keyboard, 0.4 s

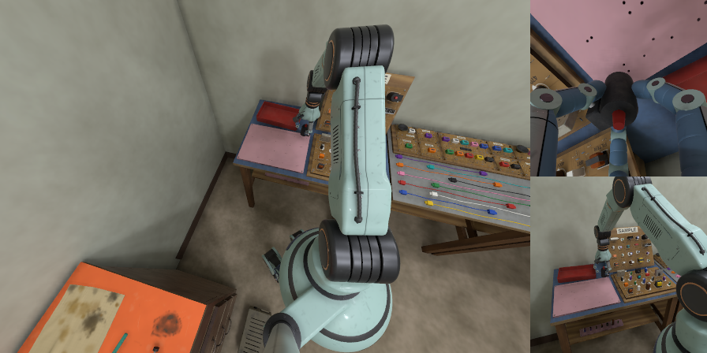R 201 661 638, 0 100 1, -15 -1 99, 30, tips 0 -23 146, 20 12 146, -20 11 146. Base. Head -32 61. Camera 728, 0 88 48, 100 0 0

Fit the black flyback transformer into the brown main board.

> d78 r41 s21 x15 index 0 -1 0
